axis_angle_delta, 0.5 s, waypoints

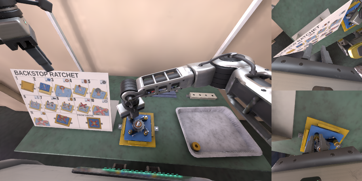R 312 39 58, 0 -1 -100, 52 -86 0, 17. L 345 304 331, 0 0 -100, -73 -68 0, 30. Base. Head 4 50. Camera 117 5 499, 64 4 -77, 7 -100 0

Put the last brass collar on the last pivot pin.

right position: 0.0 0.0 0.0; gripper: 3.2
left position: 0.0 0.0 0.0
base: 0.0 0.0 0.0
head: -0.2 0.0
